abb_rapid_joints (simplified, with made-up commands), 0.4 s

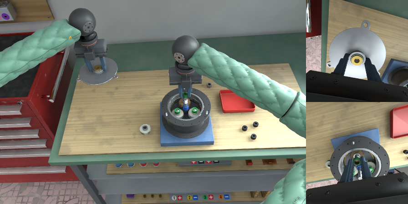R joints 109 59 -90 108 104 -102 57, 711 -338 159, 0 0 -100, -11 -99 0, 19. L joints 114 19 -98 77 -68 95 -128, 857 -19 210, 0 0 -100, -11 -99 0, 43. Torso joints 469. Camera 57 -214 930, 64 0 -77, -10 -99 -8
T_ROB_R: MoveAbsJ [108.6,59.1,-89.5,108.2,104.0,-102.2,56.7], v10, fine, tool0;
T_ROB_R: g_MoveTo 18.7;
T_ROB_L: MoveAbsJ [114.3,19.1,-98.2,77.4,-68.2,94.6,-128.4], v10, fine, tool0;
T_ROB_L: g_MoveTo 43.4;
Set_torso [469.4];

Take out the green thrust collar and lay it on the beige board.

T_ROB_R: MoveAbsJ [111.1,56.6,-89.6,101.2,104.9,-105.0,52.6], v150, fine, tool0;
T_ROB_R: g_MoveTo 0.4;
T_ROB_L: MoveAbsJ [114.3,19.0,-98.2,77.3,-68.2,94.7,-128.5], v10, fine, tool0;
T_ROB_L: g_MoveTo 33.5;
